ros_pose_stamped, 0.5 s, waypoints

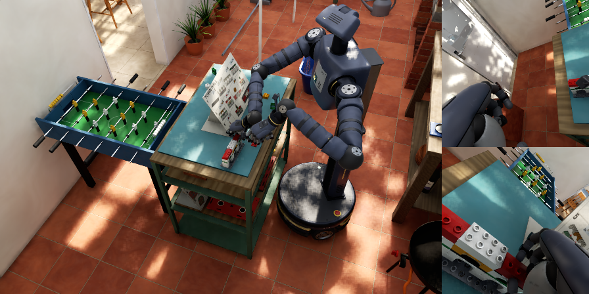R 542 26 963, -5 -8 -100, 84 -55 0, 16, tips 17 25 106, 18 67 108, 6 45 63, -10 43 56, -22 42 51. L 476 300 1229, 0 0 -100, -100 0 0, 35, tips 15 -12 111, 15 -81 112, 6 -43 74, -10 -40 66, -21 -39 59. Base. Camera 701 1341 2437, -3 -65 -76, -99 13 -7
right_pose: {position: {x: 0.5416, y: 0.0261, z: 0.9630}, orientation: {x: 0.879, y: 0.475, z: -0.039, w: 0.022}}
right_gripper: {position: 0.0160}
right_thumb: {thumb_x: 0.0171, thumb_y: 0.0252, thumb_z: 0.1065}
right_index: {index_x: 0.0176, index_y: 0.0673, index_z: 0.1079}
right_middle: {middle_x: 0.0064, middle_y: 0.0451, middle_z: 0.0630}
right_ring: {ring_x: -0.0099, ring_y: 0.0431, ring_z: 0.0562}
right_little: {little_x: -0.0218, little_y: 0.0419, little_z: 0.0511}
left_pose: {position: {x: 0.4760, y: 0.2998, z: 1.2287}, orientation: {x: 0.708, y: -0.706, z: -0.001, w: 0.002}}
left_gripper: {position: 0.0354}
left_thumb: {thumb_x: 0.0152, thumb_y: -0.0119, thumb_z: 0.1110}
left_index: {index_x: 0.0153, index_y: -0.0812, index_z: 0.1119}
left_middle: {middle_x: 0.0064, middle_y: -0.0434, middle_z: 0.0737}
left_ring: {ring_x: -0.0096, ring_y: -0.0400, ring_z: 0.0661}
left_little: {little_x: -0.0215, little_y: -0.0390, little_z: 0.0595}
base: {forward: 0.0000, left: 0.0000, turn_left: 0.000}

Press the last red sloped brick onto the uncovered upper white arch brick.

right_pose: {position: {x: 0.5413, y: 0.0251, z: 0.9639}, orientation: {x: 0.880, y: 0.471, z: -0.047, w: 0.025}}
right_gripper: {position: 0.0006}
right_thumb: {thumb_x: 0.0168, thumb_y: 0.0320, thumb_z: 0.1037}
right_index: {index_x: 0.0193, index_y: 0.0580, index_z: 0.1043}
right_middle: {middle_x: 0.0064, middle_y: 0.0452, middle_z: 0.0630}
right_ring: {ring_x: -0.0100, ring_y: 0.0434, ring_z: 0.0561}
right_little: {little_x: -0.0215, little_y: 0.0419, little_z: 0.0512}
left_pose: {position: {x: 0.4767, y: 0.3000, z: 1.2288}, orientation: {x: 0.708, y: -0.706, z: -0.001, w: 0.002}}
left_gripper: {position: 0.0356}
left_thumb: {thumb_x: 0.0152, thumb_y: -0.0117, thumb_z: 0.1110}
left_index: {index_x: 0.0152, index_y: -0.0812, index_z: 0.1118}
left_middle: {middle_x: 0.0064, middle_y: -0.0430, middle_z: 0.0730}
left_ring: {ring_x: -0.0097, ring_y: -0.0401, ring_z: 0.0656}
left_little: {little_x: -0.0213, little_y: -0.0389, little_z: 0.0595}
